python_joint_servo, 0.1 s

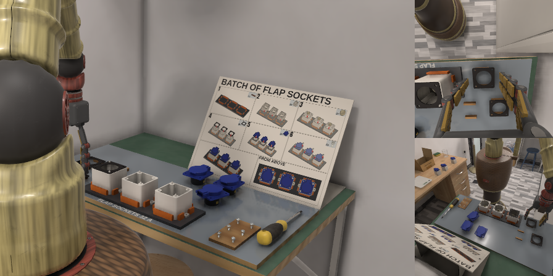R joints -45 39 28 70 0 43 44, 516 480 58, 0 0 -100, -1 100 0, 79. Torso joints 279. Camera -309 -507 559, 79 53 -31, 57 -82 5
arm.servo_j([-0.778, 0.682, 0.488, 1.220, 0.003, 0.746, 0.769])
arm.gripper.move(0.079)
torso.move(0.279)

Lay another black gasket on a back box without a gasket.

arm.servo_j([-0.778, 0.698, 0.495, 1.215, 0.000, 0.726, 0.766])
